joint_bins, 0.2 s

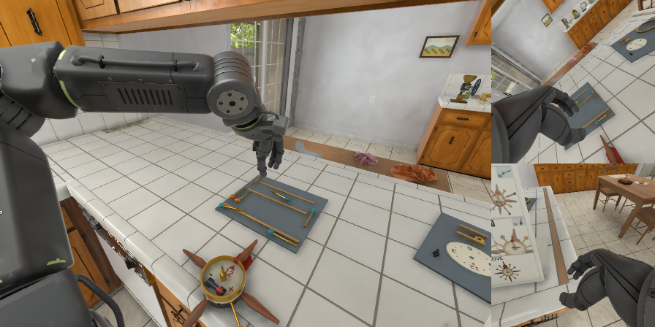R joints -19 121 -60 74 38 52 131, 311 -643 112, 11 61 -79, 78 -54 -31, 32, tips 13 17 104, 20 61 105, 5 62 106, -8 34 55, -18 32 50. L joints -10 128 34 120 102 -61 56, 457 240 358, 2 -2 -100, -100 -4 -2, 29, tips 13 -19 104, 20 -60 105, 5 -60 105, -8 -34 56, -18 -33 50. Torso joints 796. Base. Head 37 29. Camera 125 52 574, 70 53 -48, 60 -80 0

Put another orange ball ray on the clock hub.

128 128 128 128 128 128 128 102 128 128 128 128 128 128 128 128 128 128 128 128 128 128 128 149 111 104 114 115 126 137 92 128 128 128 128 128 128 128 128 128 128 128 128 128 128 128 128 128 128 128 128 128
